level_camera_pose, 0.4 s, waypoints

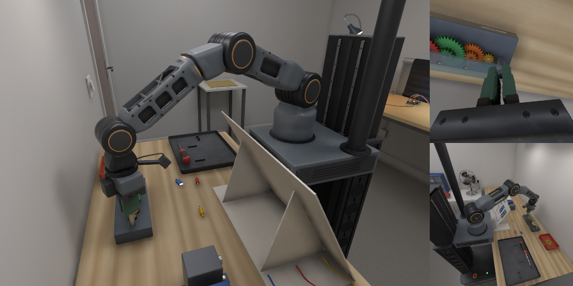R -209 401 492, 1 100 0, 67 0 -74, 8. Base. Camera 498, 0 43 90, 100 1 0
R448600373501600500567500426008 B500500500

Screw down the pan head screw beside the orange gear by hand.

R448600373501600500486500401005
